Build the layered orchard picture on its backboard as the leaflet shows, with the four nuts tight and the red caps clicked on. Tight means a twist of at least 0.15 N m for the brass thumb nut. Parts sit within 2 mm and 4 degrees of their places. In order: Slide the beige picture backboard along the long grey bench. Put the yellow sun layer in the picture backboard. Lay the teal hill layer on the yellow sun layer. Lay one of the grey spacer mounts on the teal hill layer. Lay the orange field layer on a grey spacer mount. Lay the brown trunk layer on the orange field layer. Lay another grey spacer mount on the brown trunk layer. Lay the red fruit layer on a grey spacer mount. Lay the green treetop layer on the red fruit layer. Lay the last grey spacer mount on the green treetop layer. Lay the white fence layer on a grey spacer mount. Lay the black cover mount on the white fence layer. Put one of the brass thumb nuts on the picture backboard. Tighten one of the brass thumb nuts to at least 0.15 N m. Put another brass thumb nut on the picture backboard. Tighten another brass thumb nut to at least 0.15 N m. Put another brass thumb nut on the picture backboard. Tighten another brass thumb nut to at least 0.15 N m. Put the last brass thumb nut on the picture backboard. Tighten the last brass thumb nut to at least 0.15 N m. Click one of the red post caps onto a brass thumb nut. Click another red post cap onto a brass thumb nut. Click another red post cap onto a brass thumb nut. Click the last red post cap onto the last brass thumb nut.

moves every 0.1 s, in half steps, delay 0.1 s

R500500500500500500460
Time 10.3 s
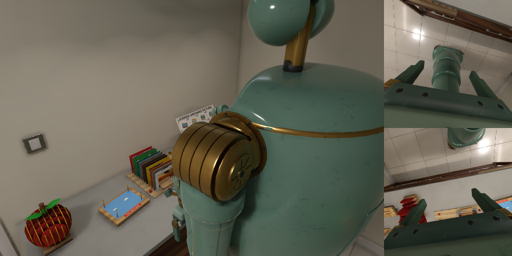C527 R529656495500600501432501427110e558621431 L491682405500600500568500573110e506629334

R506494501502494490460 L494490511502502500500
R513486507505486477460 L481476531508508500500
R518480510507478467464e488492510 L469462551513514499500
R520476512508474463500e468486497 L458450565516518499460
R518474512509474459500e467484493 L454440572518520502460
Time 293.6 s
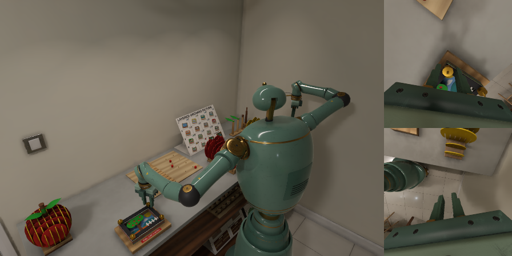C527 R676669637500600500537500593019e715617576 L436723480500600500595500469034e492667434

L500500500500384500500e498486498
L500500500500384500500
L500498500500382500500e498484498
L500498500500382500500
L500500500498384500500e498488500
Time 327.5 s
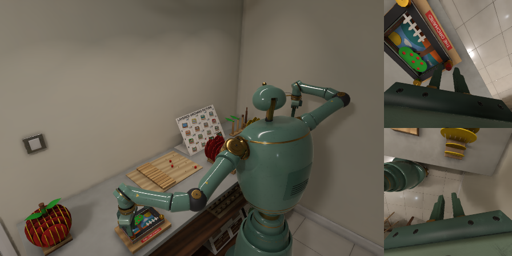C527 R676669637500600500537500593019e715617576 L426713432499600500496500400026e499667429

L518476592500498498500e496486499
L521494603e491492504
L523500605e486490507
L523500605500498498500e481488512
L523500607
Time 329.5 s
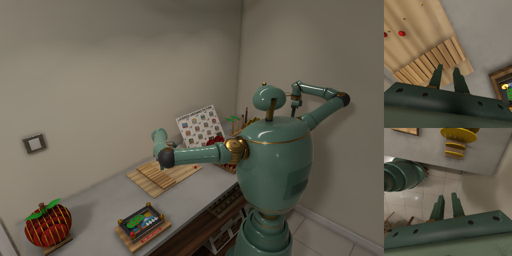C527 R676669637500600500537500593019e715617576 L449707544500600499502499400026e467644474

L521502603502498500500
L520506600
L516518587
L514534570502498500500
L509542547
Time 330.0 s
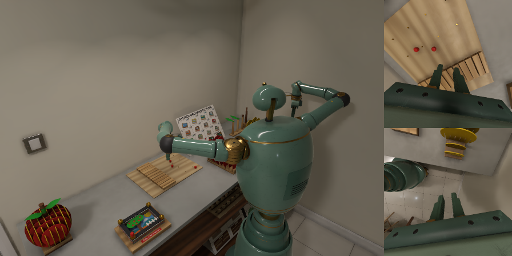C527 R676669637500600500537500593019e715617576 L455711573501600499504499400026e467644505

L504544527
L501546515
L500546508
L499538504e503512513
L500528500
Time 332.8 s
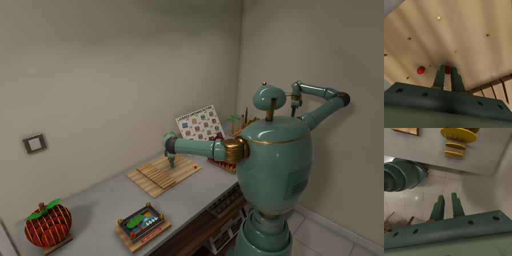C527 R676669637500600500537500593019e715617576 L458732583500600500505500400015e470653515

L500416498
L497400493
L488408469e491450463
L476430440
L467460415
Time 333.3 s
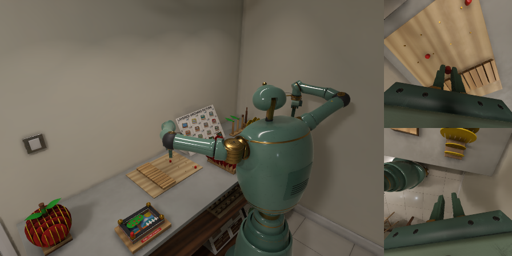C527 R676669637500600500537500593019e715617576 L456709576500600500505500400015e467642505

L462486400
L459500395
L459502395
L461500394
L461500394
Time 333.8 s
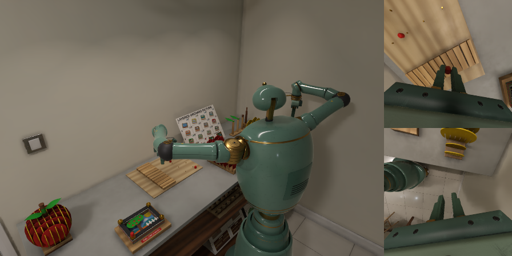C527 R676669637500600500537500593019e715617576 L446707551500600500505500400015e466643484

L459500395
L458500397
L460500398
L460500398
L461500396
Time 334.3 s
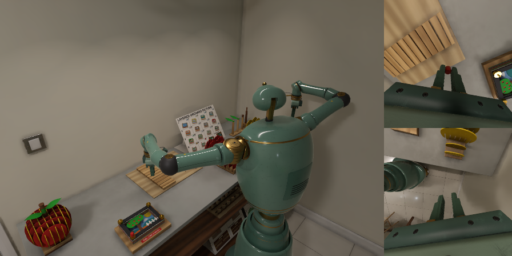C527 R676669637500600500537500593019e715617576 L435707523500600500505500400015e471648462

L461500396
L460500398
L460500398e527516461
L460500398e523518466
L460500398e519516475
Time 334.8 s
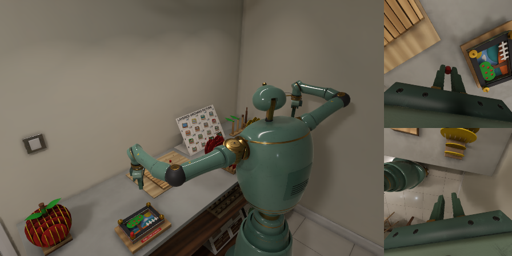C527 R676669637500600500537500593019e715617576 L424707494501600500505500400015e478651448

L460498398
L460498398
L460500398
L460502400
L464506411
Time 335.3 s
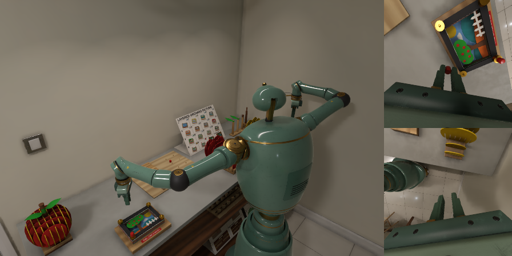C527 R676669637500600500537500593019e715617576 L412708463501600500505500400015e481654443

L470510426
L481518455
L493524486
L498518500
hold
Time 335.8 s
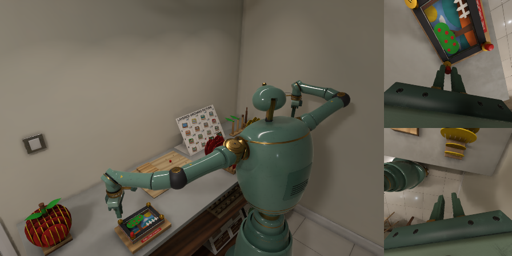C527 R676669637500600500537500593019e715617576 L408712452501600500505499400015e479653445

L500502500
hold
hold
hold
L500502500
L498506502
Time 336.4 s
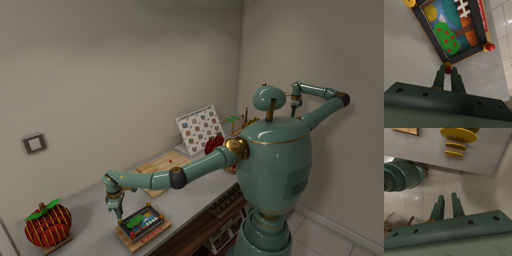C527 R676669637500600500537500593019e715617576 L408713452500600500505500400015e479653446

L496508501
L496508499
L498508500
L498508500
L498508500
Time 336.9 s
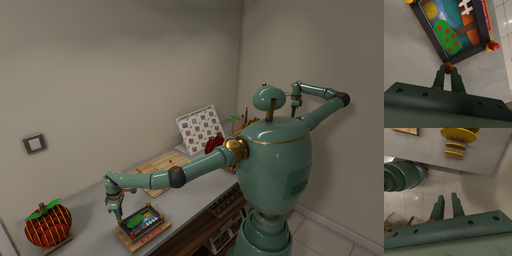C527 R676669637500600500537500593019e715617576 L407715452500600500505500400015e479653447

L500510500
L500510500
L500508498
L500508500
L500510500
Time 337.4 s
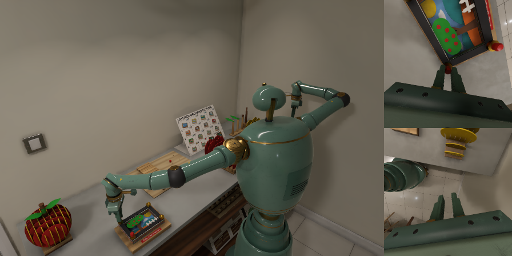C527 R676669637500600500537500593019e715617576 L407718452500600500505500400015e478653448

L500510500
L500512498
L500516498
L500518500
L500500500
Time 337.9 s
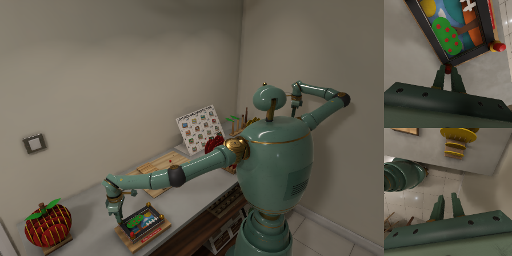C527 R676669637500600500537500593019e715617576 L406719452500600500505500400016e477653448

hold
L500498500
hold
hold
hold
hold
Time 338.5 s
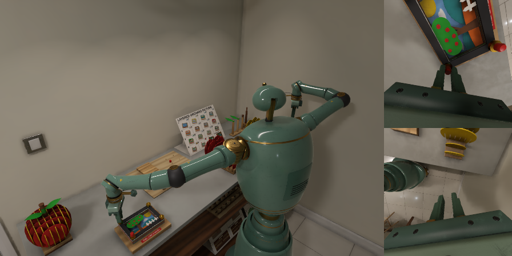C527 R676669637500600500537500593019e715617576 L406719452501600500505500400015e478653448

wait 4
L500498500500502500510
hold
hold
hold
L502486500
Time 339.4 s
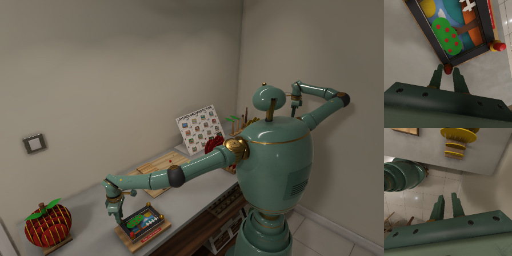C527 R676669637500600500537500593019e715617576 L406719452501600500504500400025e478653448

L502460500
L508448520502502500500
L519452553
L528466580500502500500
L533484595498504498500
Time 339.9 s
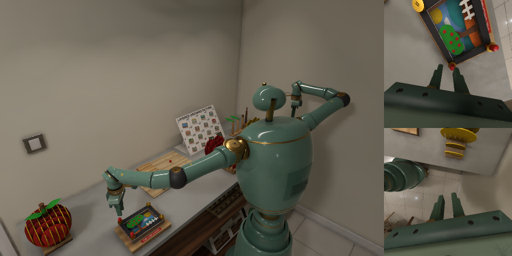C527 R676669637500600500537500593019e715617576 L409709460500600501504501400025e480653444

L534496601
L535502604500502498500
L535500604502504500500
L535500604
L535500605500502498500
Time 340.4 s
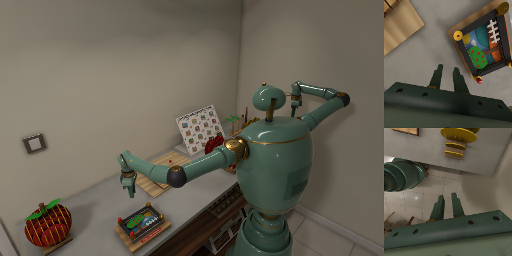C527 R676669637500600500537500593019e715617576 L417708485499600500501500400025e479651446

L535500604500504498500
L535500604
L536500602502504498500
L536500602
L534500601500502500500e475488560
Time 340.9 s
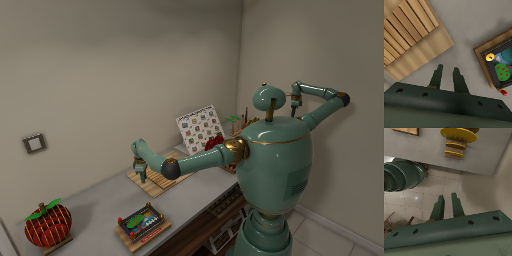C527 R676669637500600500537500593019e715617576 L428708517500600500497500400025e471649461

L534498601500504500500e478486565
L534496603e481484570
L534500601500502500500e484486576
L534500601500504500500
L534500599
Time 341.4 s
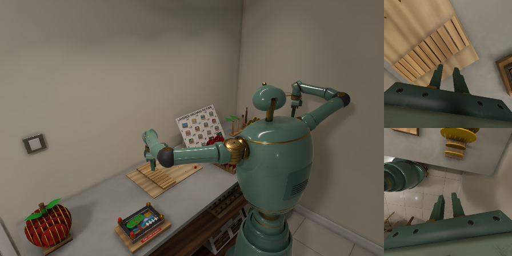C527 R676669637500600500537500593019e715617576 L436708542500600500495500400025e467646477

L534498601502502500500
L534498601502504500500
L536498602
L536500602502502500500e515494593
L534502601502504500500e523496597
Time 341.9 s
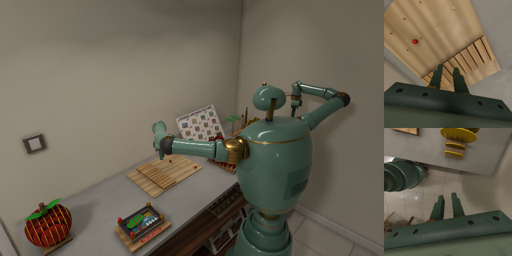C527 R676669637500600500537500593019e715617576 L447708574501600500492500400025e467644507

L530510592
L524526579502504502500
L519538557
L513542537502504502500
L506546522
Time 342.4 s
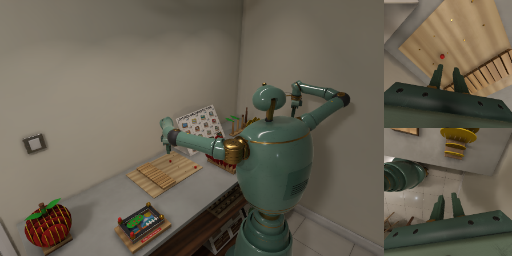C527 R676669637500600500537500593019e715617576 L453713594500600500489500401025e474647525

L502548511
L501546504
L500536502500502500500
L500524500
L500512500
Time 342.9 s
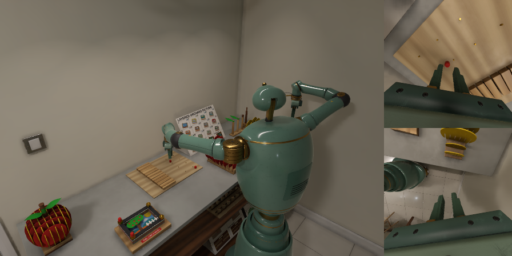C527 R676669637500600500537500593019e715617576 L454725598500600500487500401025e477655530

hold
L500502498
hold
hold
hold
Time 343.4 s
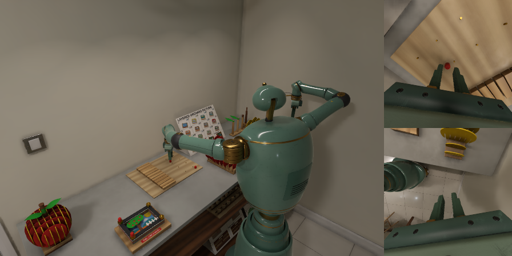C527 R676669637500600500537500593019e715617576 L455727598500600500487500401025e477656530

L500514500
L500530500
L502532500
L502524500
L500514500
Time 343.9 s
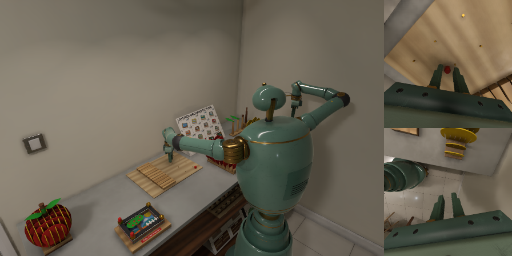C527 R676669637500600500537500593019e715617576 L455734598500600500487500401025e478660532

hold
L500502498500500500474
hold
hold
hold
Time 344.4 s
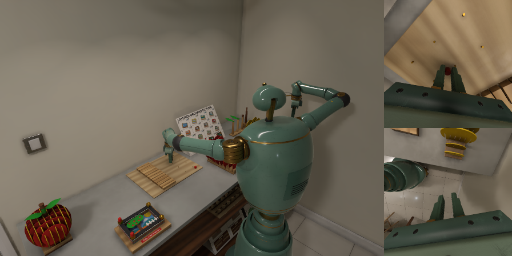C527 R676669637500600500537500593019e715617576 L455734598500600500487500401015e478660532

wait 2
L500496500
L500474500e495478495
L500444500e490462488
L500414498e488452487
L502400492e486446479
L501408465e475448454
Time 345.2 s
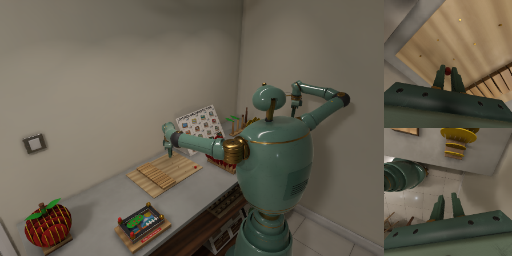C527 R676669637500600500537500593019e715617576 L455720598499600500487500401015e476653530

L501428437e467456426
L500458410e463470402
L502486394
L503498388
L503500388
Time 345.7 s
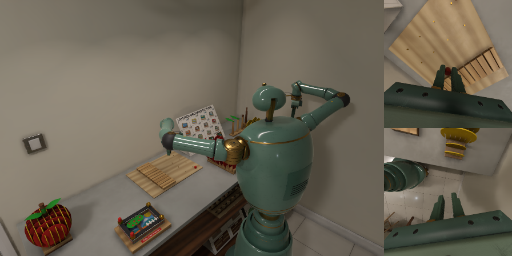C527 R676669637500600500537500593019e715617576 L455707573499600501487501401015e466643502

L503500386
L501500386
L501500388
L501500388
L503502388
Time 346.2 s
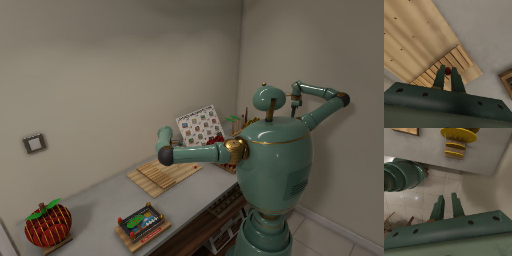C527 R676669637500600500537500593019e715617576 L455707546499600501487501401015e466646477

L503502388
L501500388
L501500388
L503500386e562528409
L503500386e567532414
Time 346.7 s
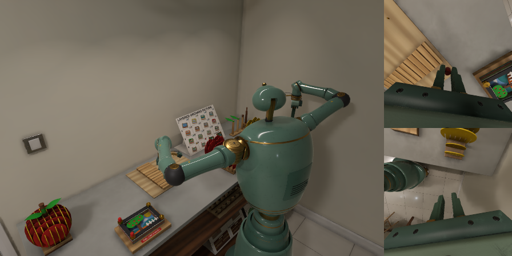C527 R676669637500600500537500593019e715617576 L456707512499600501487500401015e481653444

L501500388e572534421
L501502388
L501502388
L501500386e579522445
L501500386e579522455
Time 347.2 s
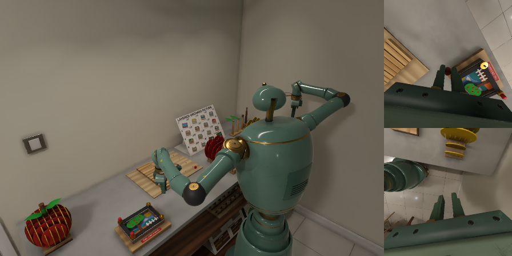C527 R676669637500600500537500593019e715617576 L457708485500600500487500401015e497659428

L503500390e573524462
L503506400
L501512416
L499520449500500500500
L500524482
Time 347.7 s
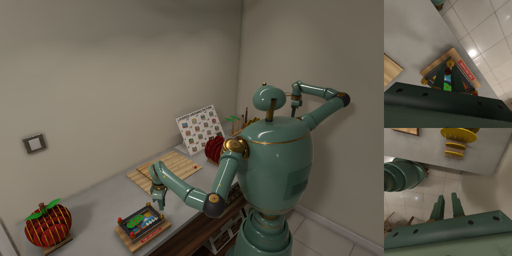C527 R676669637500600500537500593019e715617576 L457710459500600500487500401015e516666419

L501518496
L500508498
hold
L500502500
hold
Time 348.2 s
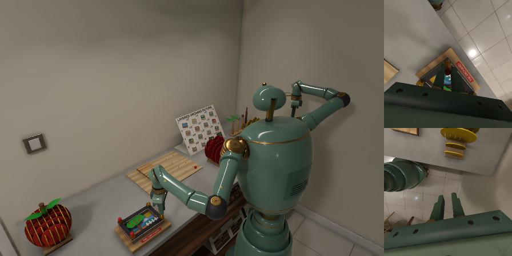C527 R676669637500600500537500593019e715617576 L457713458500600500487500401015e518668419

hold
hold
L500502500
L500506500e499512504
L500508500
L498508500
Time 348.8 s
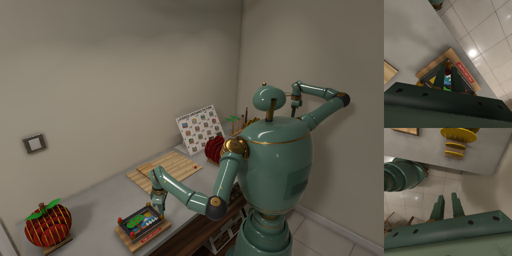C527 R676669637500600500537500593019e715617576 L457714458500600500487500401015e518670419

L498508502
L500510502
L500510500
L500510500
L500508500
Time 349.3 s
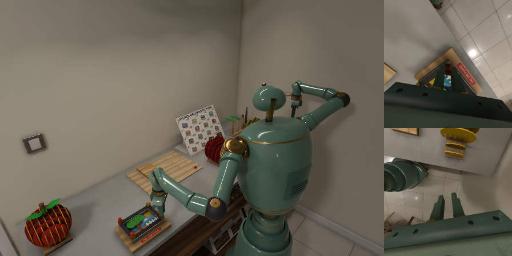C527 R676669637500600500537500593019e715617576 L457717459500600500487500401015e518671420

L500508500
L500510500
L500510500
L500510500
L500516500
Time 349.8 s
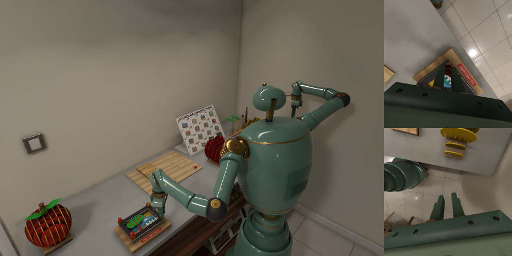C527 R676669637500600500537500593019e715617576 L457719459499600500487500401015e518673420

L502518500
L500500500
hold
hold
hold
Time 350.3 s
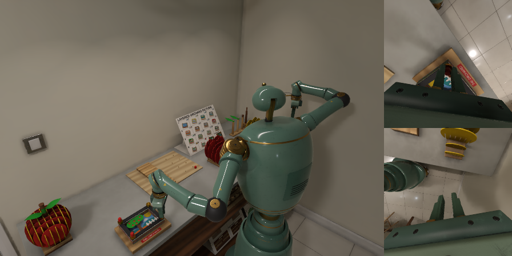C527 R676669637500600500537500593019e715617576 L457719459500600500487500401015e518672420

hold
hold
L500496500
L500492500
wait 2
L502494500
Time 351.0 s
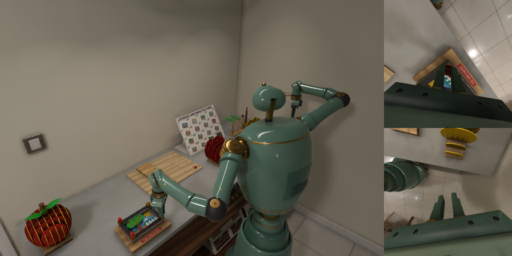C527 R676669637500600500537500593019e715617576 L456719459500600500487500401015e518672420

hold
hold
L502498500
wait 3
L500496500500500500511
hold
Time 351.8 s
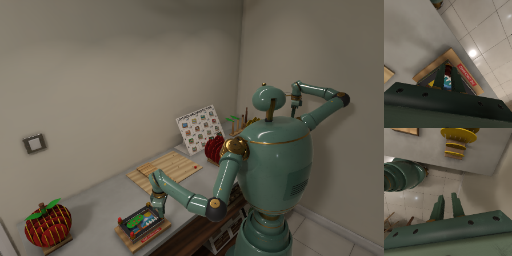C527 R676669637500600500537500593019e715617576 L457719459500600500487500401015e518672420

L502496498
L502478500500498500500
L501452504500496500500
L510446531498496500500e480460496
L523458566498494498500
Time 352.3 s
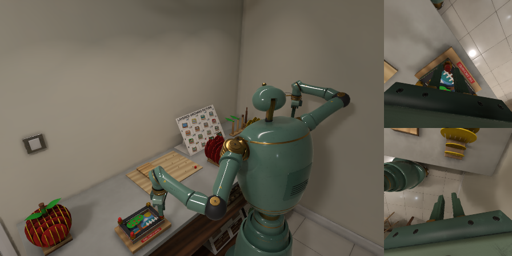C527 R676669637500600500537500593019e715617576 L457712460499600500489500401026e516665419

L530476590500492498500
L534492599500494500500e451476520
L534500601500494500500e443480527
L534500601502492498500e438478534
L536500602502492498500e431482545
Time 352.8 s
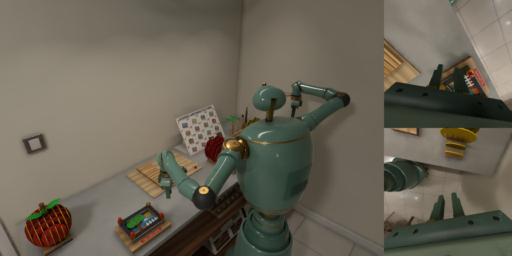C527 R676669637500600500537500593019e715617576 L465707483499600499495499400026e505658423

L536500602500494500500
L535500604500494500500
L535500604502492498500
L534500601502492498500
L534500601502494500500
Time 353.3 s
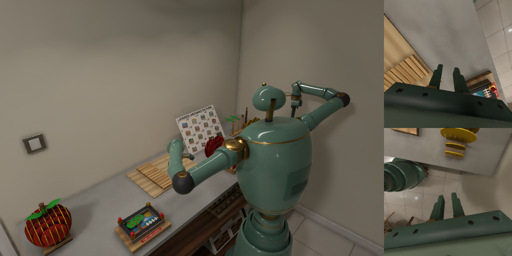C527 R676669637500600500537500593019e715617576 L475707513500600499502499400026e480651444

L535500604502494500500
L535498604502492500500
L534498603500492500500e456482613
L534498603502494500500
L534498603502494500500
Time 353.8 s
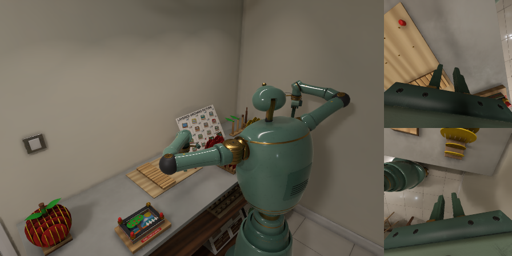C527 R676669637500600500537500593019e715617576 L485707542500600499509499400026e467647475

L534500603502492498500
L534502603502492500500
L534504601502494500500
L530516590502494500500
L523530574502492500500
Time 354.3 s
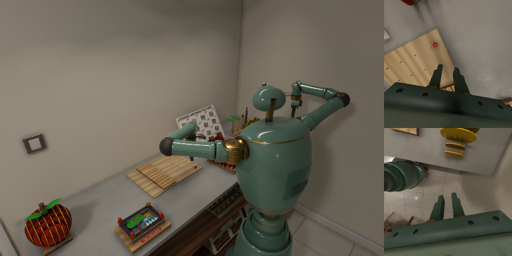C527 R676669637500600500537500593019e715617576 L493708567500600499515499401026e466645500

L516540552502492500500
L509544533502494500500
L504548519502494500500
L501550513
L501542506502498500500
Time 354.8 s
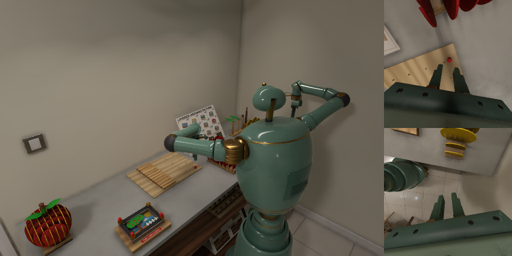C527 R676669637500600500537500593019e715617576 L498721580501600499522499402026e470652516

L500532500
L500520498
L498508500
L500504500
hold
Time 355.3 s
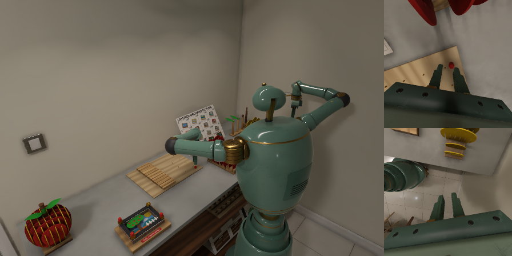C527 R676669637500600500537500593019e715617576 L498727581501600500522499402026e470655516

hold
hold
L502514490
L506530483
L505534487
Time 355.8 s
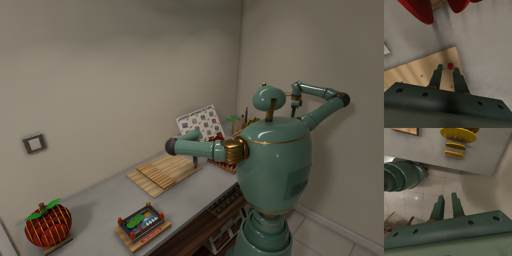C527 R676669637500600500537500593019e715617576 L499731579501600500522499402026e470657515

L501528494
L500516498
L500506498
hold
L500500500
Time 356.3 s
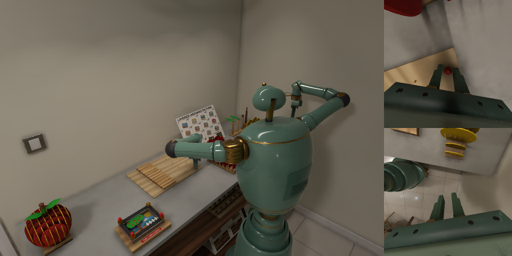C527 R676669637500600500537500593019e715617576 L499735578501600500522500402026e470660515

L500500500500500500474
hold
hold
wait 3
L500494500
L500474500
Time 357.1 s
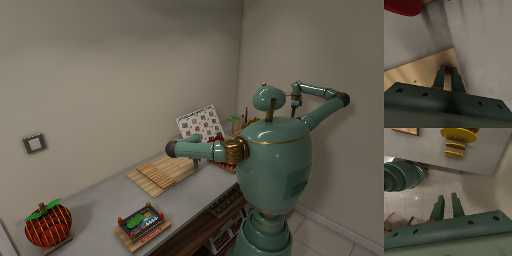C527 R676669637500600500537500593019e715617576 L499735578501600500522499402015e470660515

L500448500
L500422498
L499406496
L490408481
L475420462
